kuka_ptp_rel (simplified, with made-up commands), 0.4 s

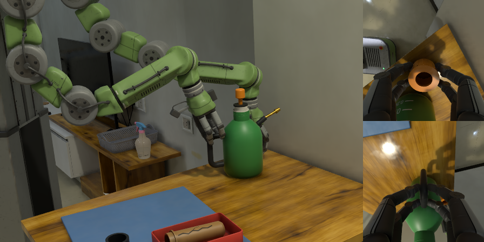R joints -25 -4 34 84 143 114 51, 516 12 132, 30 16 -94, -46 89 0, 10, tips 19 -12 146, 18 14 146, -18 14 145, -18 -13 146. L joints -2 27 25 30 30 -99 -144, 612 180 26, 0 0 -100, 100 7 0, 44, tips 19 30 147, 18 -29 147, -18 -29 147, -18 31 147. Torso joints 793. Base. Camera 692 -1362 580, -19 94 -27, 98 17 -8

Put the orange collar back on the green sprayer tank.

R: PTP_REL {A1 -0.01, A2 -0.05, A3 0.02, A4 0.05, A5 -0.01, A6 0.01, A7 0.00}
R: GRIP(0.0)
L: PTP_REL {A1 0.02, A2 -4.37, A3 7.91, A4 2.47, A5 3.77, A6 -8.17, A7 3.75}
L: GRIP(23.6)
L: SET_thumb({thumb_x 0.1, thumb_y -25.0, thumb_z -10.5})
L: SET_index({index_x 0.0, index_y 37.8, index_z -16.7})
L: SET_middle({middle_x 0.0, middle_y 35.0, middle_z -17.3})
L: SET_ring({ring_x 0.0, ring_y -39.3, ring_z -17.0})
